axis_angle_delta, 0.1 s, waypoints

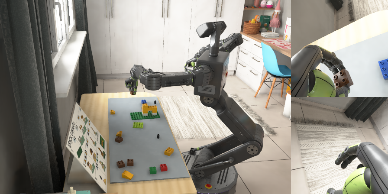R 301 -556 89, 0 2 -100, 97 -24 -1, 50, tips 15 14 124, 24 79 125, 6 79 126, -10 40 66, -21 39 60. L 525 148 119, 0 1 -100, -77 64 0, 26, tips 16 -26 124, 23 -67 125, 6 -67 125, -10 -41 57, -22 -41 51. Base. Camera -280 1856 911, 35 -84 -40, -92 -39 1

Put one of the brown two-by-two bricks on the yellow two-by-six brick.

right position: 0.0 0.0 0.0; rotation: 0.75 0.66 -0.07 0.6; gripper: 4.9; thumb: -0.1 0.0 0.0; index: 0.0 -0.1 0.0; middle: 0.0 0.0 0.0; ring: 0.0 0.0 0.0; little: 0.0 0.0 0.0
left position: -8.7 4.1 2.1; rotation: -0.06 0.09 -0.99 4.5; gripper: 1.1; thumb: 0.3 -3.1 -1.2; index: -0.2 1.6 -0.5; middle: 0.0 1.4 -0.6; ring: 0.0 -0.1 -0.1; little: 0.1 0.1 0.0
base: 0.0 0.0 0.0
